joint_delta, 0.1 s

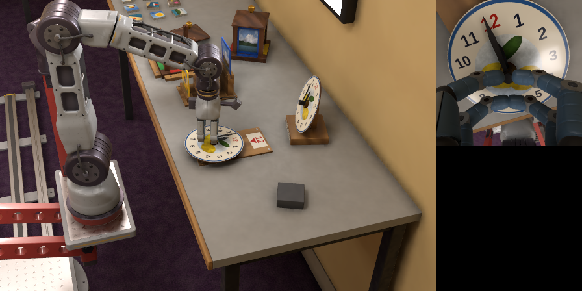R joints 15 -8 120 0 68 95, 640 -93 43, 0 0 -100, -34 -94 0, 8, tips 18 -13 130, 18 11 130, -18 4 130, -18 -7 130. Torso joints 94. Camera 249 -1426 1132, 23 74 -63, 96 -29 1

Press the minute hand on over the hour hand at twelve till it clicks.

R500501501500498500492t500514491i500479485m500480483r500521484
